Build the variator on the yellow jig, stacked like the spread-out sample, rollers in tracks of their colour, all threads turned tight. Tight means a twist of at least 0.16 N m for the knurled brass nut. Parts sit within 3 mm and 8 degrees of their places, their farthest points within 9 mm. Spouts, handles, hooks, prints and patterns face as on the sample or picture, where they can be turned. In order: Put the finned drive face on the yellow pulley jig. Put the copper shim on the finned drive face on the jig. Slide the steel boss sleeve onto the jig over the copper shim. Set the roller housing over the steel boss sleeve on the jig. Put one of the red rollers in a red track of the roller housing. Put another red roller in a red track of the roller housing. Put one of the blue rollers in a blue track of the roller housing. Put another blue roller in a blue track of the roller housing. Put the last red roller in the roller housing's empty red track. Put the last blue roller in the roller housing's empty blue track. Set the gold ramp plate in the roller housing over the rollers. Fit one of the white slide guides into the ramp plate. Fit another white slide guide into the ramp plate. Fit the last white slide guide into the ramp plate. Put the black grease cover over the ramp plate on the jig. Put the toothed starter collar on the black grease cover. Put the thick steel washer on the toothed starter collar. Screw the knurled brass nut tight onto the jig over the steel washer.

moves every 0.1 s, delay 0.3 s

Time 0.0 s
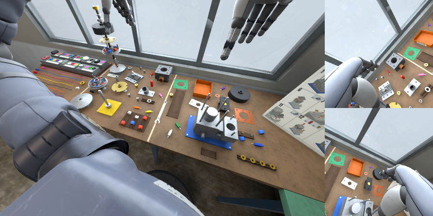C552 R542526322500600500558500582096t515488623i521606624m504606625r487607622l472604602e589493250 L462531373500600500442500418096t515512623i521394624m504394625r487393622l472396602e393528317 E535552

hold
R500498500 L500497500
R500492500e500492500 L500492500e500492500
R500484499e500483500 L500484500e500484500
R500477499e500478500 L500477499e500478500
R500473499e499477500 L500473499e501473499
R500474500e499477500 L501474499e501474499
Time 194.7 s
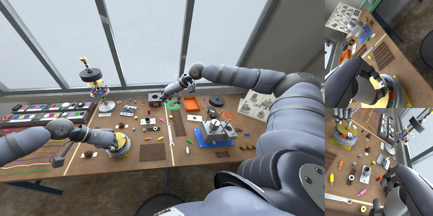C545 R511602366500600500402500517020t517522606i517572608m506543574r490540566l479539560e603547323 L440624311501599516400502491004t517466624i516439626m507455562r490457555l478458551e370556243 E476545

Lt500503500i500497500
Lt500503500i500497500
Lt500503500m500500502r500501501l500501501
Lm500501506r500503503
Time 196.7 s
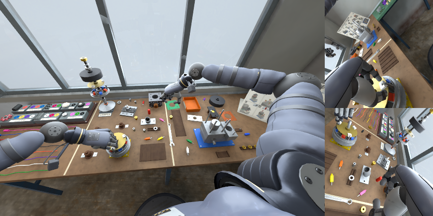C545 R511602366500600500402500517020t517522606i517572608m506543574r490540566l479539560e603547323 L440624311514597518402516492011t515472624i515434626m506457574r490460566l479461559e369562238 E476545

Lt500496500i501506500
Lt500495500i501507500
Li501507500
Lt500496500i500503499
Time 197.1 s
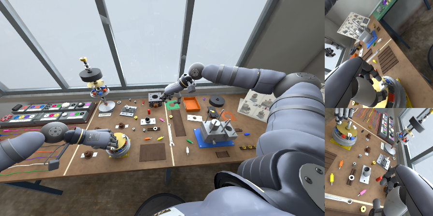C545 R511602366500600500402500517020t517522606i517572608m506543574r490540566l479539560e603547323 L440624311514597518402516492010t515471624i515435626m506457574r490460566l479461559e369562239 E476545

Lt500497499i500506498
Lt500492498i501509497m500500497r500499498l500500498
L500500500499500501500t501488496i502513496r500500497l501500497e500493503
L502499501498500508500i502512496m500500497r500500497e503484513
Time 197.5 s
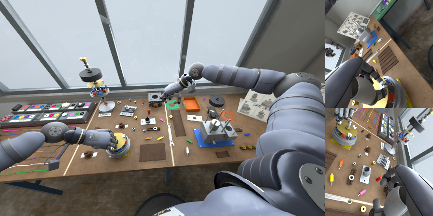C545 R511602366500600500402500517020t517522606i517572608m506543574r490540566l479539560e603547323 L440624311514597518402516492005t515468625i516439626m506457574r490460566l479461559e369562238 E476545

L504498501497500515500t501488496i502512496m500500497r500500497l501499497
L503498501498500512500m500500497r500500497
Lm500500497r500500497l500500498
Lm500500497r500500497l500500498
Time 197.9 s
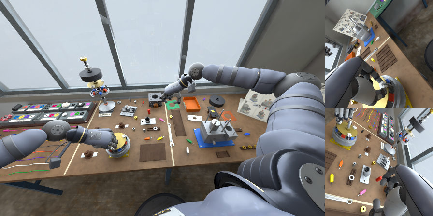C545 R511602366500600500402500517020t517522606i517572608m506543574r490540566l479539560e603547323 L440623311503599515400504491004t515468624i516441626m506456571r490460562l479461556e370556243 E476545

hold
Lm500500497r500499497l500499498
L501500500
Lm500500497
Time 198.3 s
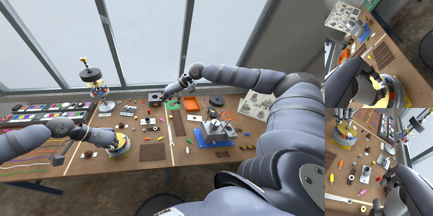C545 R511602366500600500402500517020t517522606i517572608m506543574r490540566l479539560e603547323 L440623311499599514400500491004t515467624i516441626m506456567r490460559l479460554e371554245 E476545

Lr499499499l500499499
hold
L500502499m500499499r500498499l500499499
L500503499
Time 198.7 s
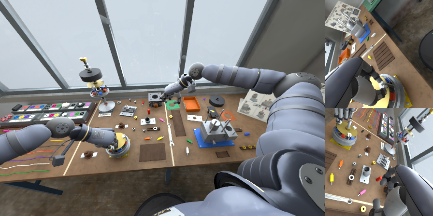C545 R511602366500600500402500517020t517522606i517572608m506543574r490540566l479539560e603547323 L440623311499599514400500491004t515467624i516441626m506456564r490459557l479459552e370555245 E476545

L500503500
L500501500
hold
hold
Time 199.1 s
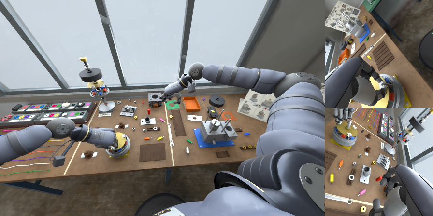C545 R511602366500600500402500517020t517522606i517572608m506543574r490540566l479539560e603547323 L440624311499599514400500491005t515467624i516441626m506455563r490457556l478458551e370555245 E476545

Lt501494498i501506498
Lt501500500i500501500
Lt500501500i500499500
Lt500502500i500497500
Lt500503500i500496500
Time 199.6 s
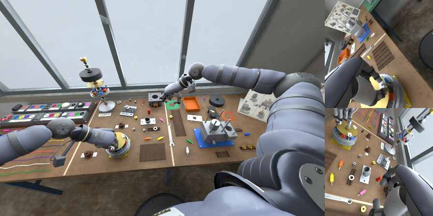C545 R511602366500600500402500517020t517522606i517572608m506543574r490540566l479539560e603547323 L441624311499599514400500491006t515468624i516440626m506455563r490457556l478458551e371555245 E476545

Lt500503500
Lt500502500i499497500m500500502r500501502l500501501
L500500500m500501506r500503503l501503503
Lm500501504r500502506l501502505
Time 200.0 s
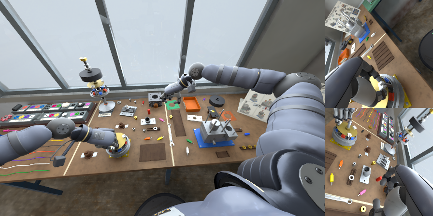C545 R511602366500600500402500517020t517522606i517572608m506543574r490540566l479539560e603547323 L441624311499599514400500491010t515471624i516436626m506455563r490457556l478458551e371555245 E476545

Lm500502505r500501504
L500498500m500501504l500500502
L500495500m500501504r500500502l500500502
L500492500
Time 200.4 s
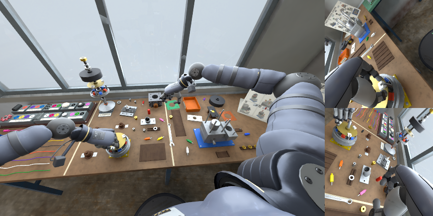C545 R511602366500600500402500517020t517522606i517572608m506543574r490540566l479539560e603547323 L440624311499599514400500491012t515472624i515434626m506457568r490459561l479461555e371555245 E476545

L500492500m500500502r500500502l500500502
L500494500r500500502l500500502
Lm500499502r500500502
Lr500500502l501500501
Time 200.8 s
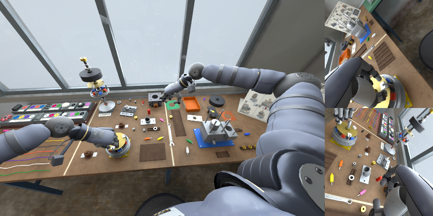C545 R511602366500600500402500517020t517522606i517572608m506543574r490540566l479539560e603547323 L440622311499599514400500491011t515472624i515434626m506458572r490459563l478461557e370554244 E476545

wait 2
Lt500496500i501507499
hold
Lt500496500i500506500
Lt500497500i500504500
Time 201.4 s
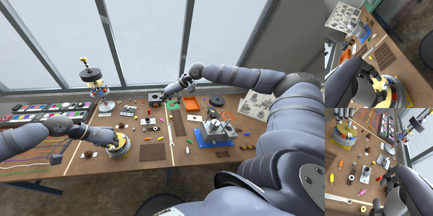C545 R511602366500600500402500517020t517522606i517572608m506543574r490540566l479539560e603547323 L440621311499599514400500491012t515472624i515434626m506457574r490460566l479461559e370554244 E476545

Lt500497500i500504500
Lt500496500i501505500
Lt500496500i501505500
Lt500496500i501505500
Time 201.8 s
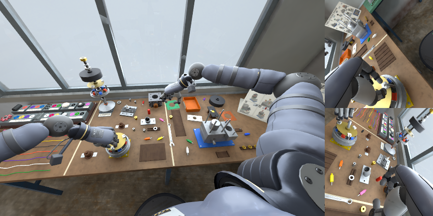C545 R511602366500600500402500517020t517522606i517572608m506543574r490540566l479539560e603547323 L440621311499599514400500491003t515467624i516442625m506457574r490460566l479461559e370554244 E476545

Lt500496500
Lt500496500
L500500499500501500500t500496500
L501501497500503500500i500502499
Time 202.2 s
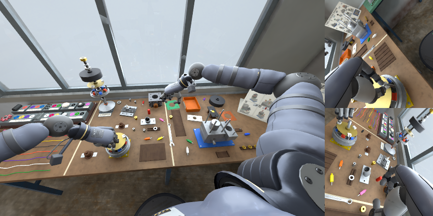C545 R511602366500600500402500517020t517522606i517572608m506543574r490540566l479539560e603547323 L440621311499599514400500491000t515462624i517447626m506457574r490460566l479461559e370554244 E476545

L501504497500503500500t500496498i500506498r500500499
L500507497i501506498m500500497r500500498l500500498
L500508498500497500500t501493498i502510497r500500497
L500508499500492500500t501493498m500500497r500500497l500500497
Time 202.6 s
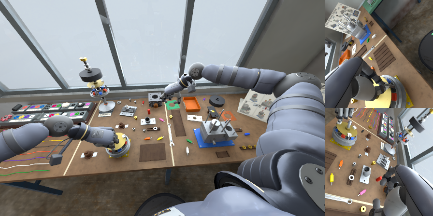C545 R511602366500600500402500517020t517522606i517572608m506543574r490540566l479539560e603547323 L441621310500599515400500494000t515460625i517448626m506457574r490460566l479461559e370554244 E476545

L500508500499489500500m500500497r500500497
L499509500499489500500m500500497l500499498
L499509500500491500500r499499498
Lt502490497i501509497m500499498l500499498
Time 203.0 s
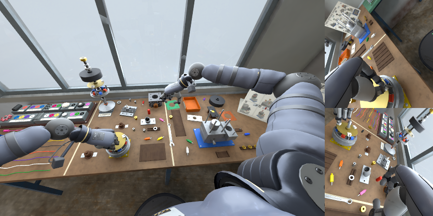C545 R511602366500600500402500517020t517522606i517572608m506543574r490540566l479539560e603547323 L441624310499599515401501487000t514461624i517450625m506457571r491460562l479461556e370555243 E476545

L498507500499498501500t502489496i501510496m500499498r500499498
L498502500499498501500t503487496m500500497r500499497l500499498
L498494501499498500500i502510496m500500497l500499498e499492499
L499485501r500499498l500499498
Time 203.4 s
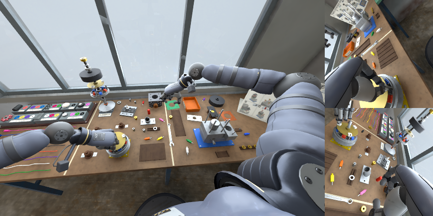C545 R511602366500600500402500517020t517522606i517572608m506543574r490540566l479539560e602547323 L441624310498599515403501477000t513462625i517452625m506456567r490459560l478460554e369554243 E476545

L500483501t503492498i500501500m500499500r500499500l501500500
L501490500t503492498i499500500m500500503r500501502l501501502
Li499500500m500501504r500501504l501502503
Lt504493499i500501500m500501504r500501504l500501503
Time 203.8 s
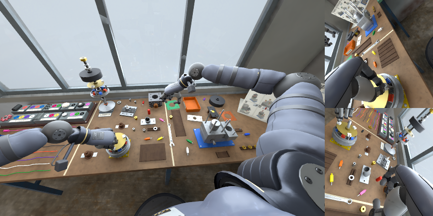C545 R511603366500600500402500517020t517522606i517572608m506543574r490540566l479539560e603547323 L441620310497599514403501475000t512462625i518455624m506456564r490458557l478458552e370551242 E476545

Lm500500504r500501503l500501503
Lt504491498i501506498m500500502r500500501l500500501
Lt504487496i502511496m500500498r500500498l500500499
Lt503495498i500503499l501499498
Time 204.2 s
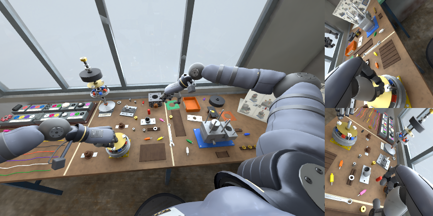C545 R511603366500600500402500517020t517522606i517572608m506543574r490540566l479539560e603547323 L441619310497599514403501475000t512460625i517451625m506457569r490459561l479460555e369551242 E476545

Lt503499499i500498500m500500499r500500499l501500499
Lm500500503r500500502l500500502
Lt503497499i500499500m500500504l500500502
Lt503499500i500495501l500500502
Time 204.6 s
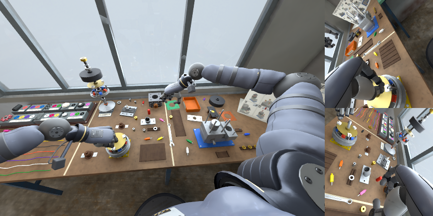C545 R511603366500600500402500517020t517522606i517572608m506543574r490540566l479539560e603547323 L441619310497599514403501475000t512460625i517451625m506456568r490459560l479460555e369551242 E476545

Lt502506500i498487502m500500503r500500502l500501502
Lt502512500i498481501l500501503
Lt501512500i497480501m500500502r500500502l500500502
Li499490499r500500502
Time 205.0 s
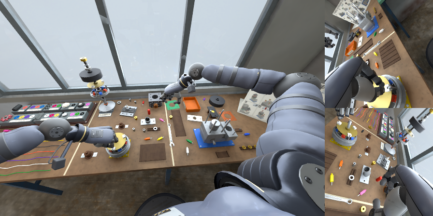C545 R511603366500600500402500517020t517522606i517572608m506543574r490540566l479539560e603547323 L441619310497599514403501475000t513462625i518451625m506457572r490459563l479460557e369551242 E476545

Lt501502500i500496499
Li500500499r500501501
hold
hold
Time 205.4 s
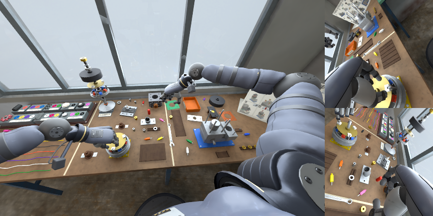C545 R511603366500600500402500517020t517522606i517572608m506543574r490540566l479539560e603547323 L441619310497599514403501475015t514474625i515432626m506457574r490459565l478461559e369551242 E476545

L499500500500501500500
L498504499501513501500
L497508499503528501500
L498510500503525500500
L500511500
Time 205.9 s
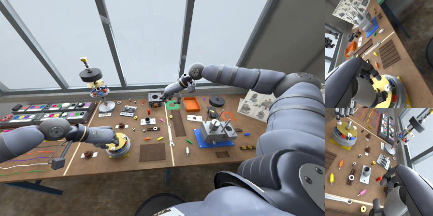C545 R511603366500600500402500517020t517522606i517572608m506543574r490540566l479539560e603547323 L441620310497599515402500482015t515474625i515432625m506457574r490460566l478461559e370552242 E476545

L500509499
L500506499
L500504500
hold
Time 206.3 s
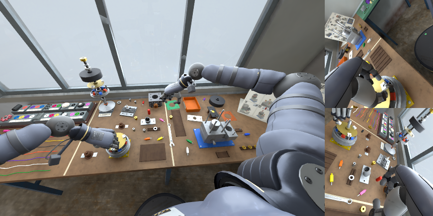C545 R511603366500600500402500517020t517522606i517572608m506543574r490540566l479539560e603547323 L440624310501598517400500504015t515474625i515432625m506457574r490460566l478461559e371557244 E476545

hold
hold
Lt500497500i500502500
Lt500494500i500504500
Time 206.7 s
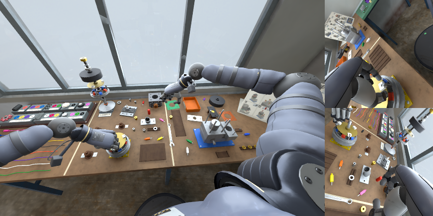C545 R511603366500600500402500517020t517522606i517572608m506543574r490540566l479539560e603547323 L440625310501598517400500504015t515474625i515432625m506457574r490460566l478461559e371557245 E476545

Li500504500
Lt500495500i500504500
Lt500495500i500504500
Lt499495500i500504500
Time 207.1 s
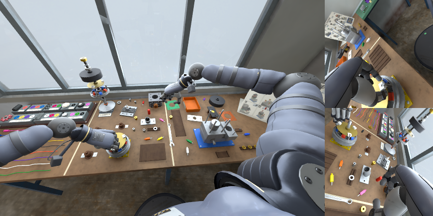C545 R511603366500600500402500517020t517522606i517572608m506543574r490540566l479539560e603547323 L440625310501598517400500504008t515469625i515435625m506457574r490460566l478461559e371557245 E476545

Lt500500499
Lt500495498i500504498m500500499r500500499
Lt501493498i501506498m500500497r500500497l501500498
L500500500500495500500
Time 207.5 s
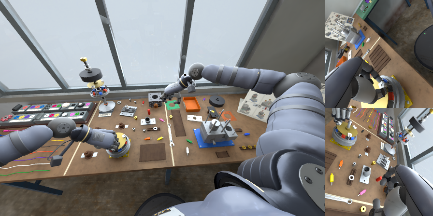C545 R511603366500600500402500517020t517522606i517572608m506543574r490540566l479539560e603547323 L440625310501598517400500504005t515467625i515438626m506457574r490460566l478461559e371557245 E476545

L500500500500488500500m500500497r500500497l501500497e497493494
L500499500500489500500m500500497r500500497
L501499500m500500497l500500498
hold
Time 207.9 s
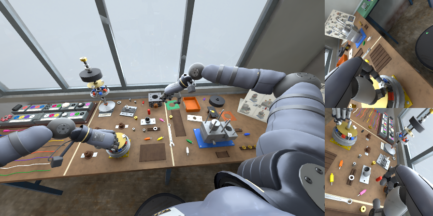C545 R511603366500600500402500517020t517522606i517572608m506543574r490540566l479539560e603547323 L440625310500598517400500499004t515466624i515438625m506456571r490460563l479460557e371557244 E476545

Lm500500497r499499498l500499498
Lt501495499i501505499m500500498r500499499
Lt500498499i500502499m499500500l501500500
Lt500501500i500499500m500500502r500501501l500501501
Lt500502500i500498500
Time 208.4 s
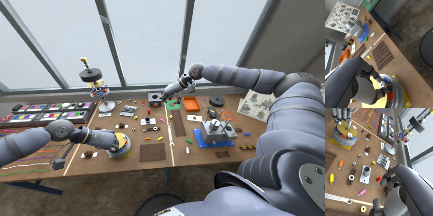C545 R511603366500600500402500517020t517522606i517572608m506543574r490540566l479539560e603547323 L441625310499598517400500492004t515466625i516438625m507456567r490460560l479460554e370555243 E476545

Lt500503500i500497500
Lt500504500i499496500
Lt500505500m500500502r500500502l500500502
Lm500501503
Li500499500m500501503r500500502
Lm500500502r500500502l501500502
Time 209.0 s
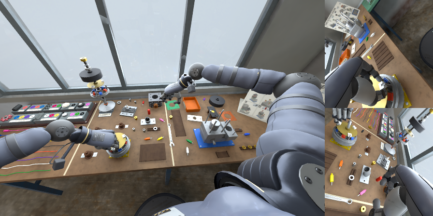C545 R511603366500600500402500517020t517522606i517572608m506543574r490540566l479539560e603547323 L441625310499598517400500492010t515470625i515435625m507456569r490461561l478460555e370555243 E476545

Lm499500502r500500502
L500497500r500500502l500500502
L499493500m500500502
L499489499r500499501l500500501
L500488499m500499501r500499501
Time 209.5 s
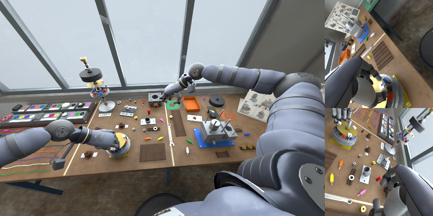C545 R511603366500600500402500517020t517522606i517572608m506543574r490540566l479539560e603547323 L441625310499598517400500492014t515474625i515433626m506457573r490461564l479461558e370555243 E476545

L501491500
hold
hold
hold
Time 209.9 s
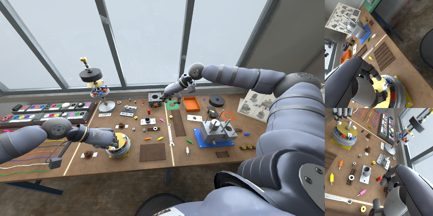C545 R511603366500600500402500517020t517522606i517572608m506543574r490540566l479539560e603547323 L440620310499598517400500492014t515474625i515432626m506457574r490460566l478461559e370554242 E476545

Rt500500501i500501500
Rt500493508i499512505m500503509r500500503
Rt500476515i500532507m498518529r499504520l501498509
Rt499458509i502547501m497558539r497536546l498514536
Rt496453493i505542493m498579522r497577538l493554542
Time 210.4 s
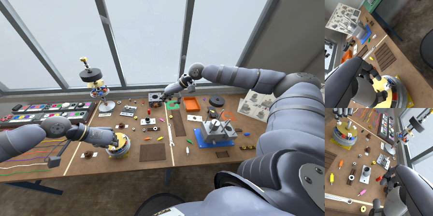C545 R511603366500600500402500517021t517522607i516573608m506543575r490540566l479539560e603547323 L440620310499598517400500492014t515474625i515432626m506456574r490460566l478461559e370553242 E476545

Rt497466486i505524492m500561503r498583513l489583513
Rt498484488i503510495m501529493r501553491l491565490
Rt501494493m501511495l499530483
Rr500506496l501509491
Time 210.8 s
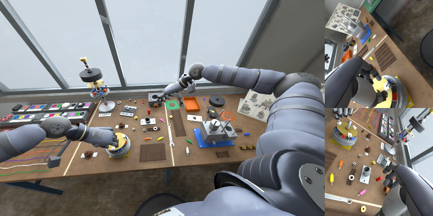C545 R511603366500600500402500517096t515474616i519624610m503611615r487595616l474573605e603547323 L440620310499598517400500492014t515474625i515432626m506456574r490460566l478461559e370553242 E476545

R501500501500501500500t501504505i500495505m500497504r500497503l503500500 L499498499
R505499503500503500500i500495504m500496504r500497504 L497495499499498500500
R512500506500506500500i500494505m500495505r500496504 L494489498498495500500
R523504511500510500500t500502501i500499501m500499500r500497503 L488481496497492500500
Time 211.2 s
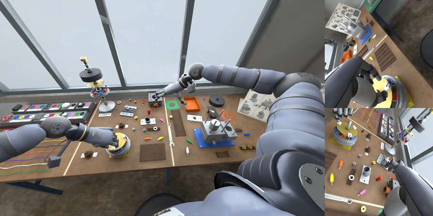C545 R511603366500600500402500517096t515464606i521630607m504629609r488630605l470622587e603547323 L440620310499598517400500492014t515474625i515432626m506456574r490460566l478461559e370553242 E476545

R532508517500513500500t500503501i500497501m500499500 L481474493496489499500e493485478
R540511522500515500500t500502501i500499501m500499501r500499501 L475468491495487499500
R543513524500517500500t500501500i500498501m500499501 L472464490495485499500
R544513524500518500500t500503502i500497502m500498501 L471463490494484498500
